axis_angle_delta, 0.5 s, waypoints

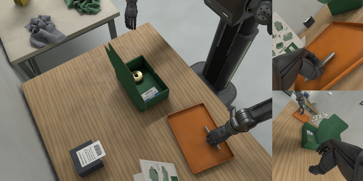R 431 -269 954, 9 11 -99, 57 81 14, 46, tips 12 10 105, 17 69 105, 3 68 105, -11 69 102, -23 71 91. L 431 434 799, 0 0 -100, -98 20 0, 14, tips 14 -29 103, 17 -55 105, 3 -55 105, -10 -56 102, -23 -53 92. Base. Camera 864 566 1872, -21 -45 -87, -85 52 -6

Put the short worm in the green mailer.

right position: 0.0 0.0 0.0; gripper: 4.6; thumb: 0.0 0.0 0.0; index: 0.0 0.0 0.0; middle: 0.0 0.1 0.0; ring: 0.0 0.0 0.0; little: 0.0 0.0 0.0
left position: 0.0 -0.1 6.7; gripper: 0.0; thumb: 0.1 -2.2 -1.0; index: 0.0 1.6 -0.5; middle: 0.0 0.7 -0.2; ring: 0.0 0.1 -0.1; little: 0.0 -0.1 0.0
base: 0.0 0.0 0.0
